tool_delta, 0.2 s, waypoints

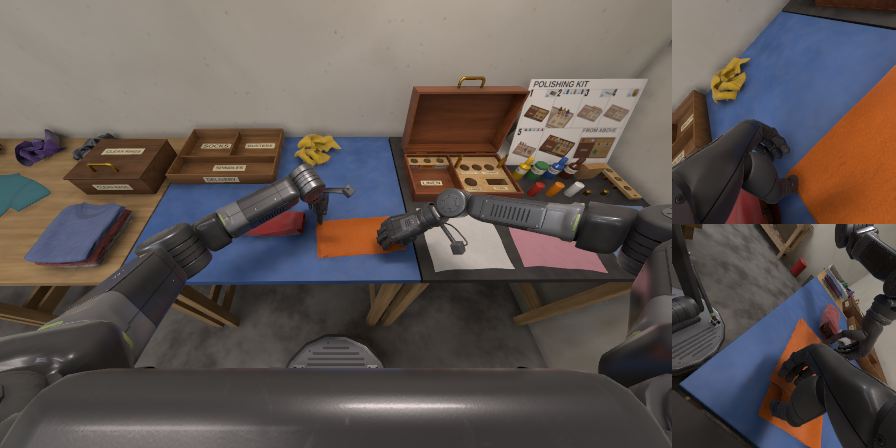R 177 600 343, -1 99 14, -99 1 -13, 34, tips 15 22 124, 21 71 126, 4 71 125, -13 72 121, -28 73 110. L -48 594 451, -3 98 -20, -12 -20 -97, 33, tips 15 -23 124, 21 -71 125, 4 -71 125, -12 -72 121, -28 -73 109. Base. Head 0 54. Camera 623, 0 82 58, 100 0 0

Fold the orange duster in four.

R492498484500502500500t500500500i500500500m500500500r500500500l500500500 L499502482506499507501t500500500i500500500m500500500r499500500l500500500 B500500500
